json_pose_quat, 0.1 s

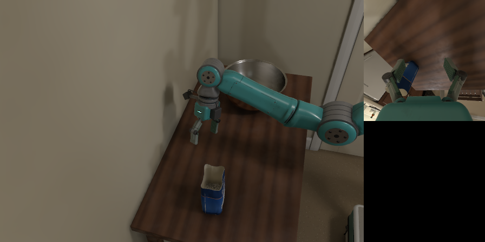R 1050 30 871, 4 26 -96, -44 -86 -25, 88. Camera 822 757 1709, 27 -66 -70, -95 -31 -7
{"arm": {"position": [1.050, 0.030, 0.871], "rotation": [0.134, -0.964, 0.229, 0.010], "gripper": 0.088}}

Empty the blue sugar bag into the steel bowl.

{"arm": {"position": [1.048, 0.051, 0.883], "rotation": [0.169, -0.941, 0.290, 0.033]}}
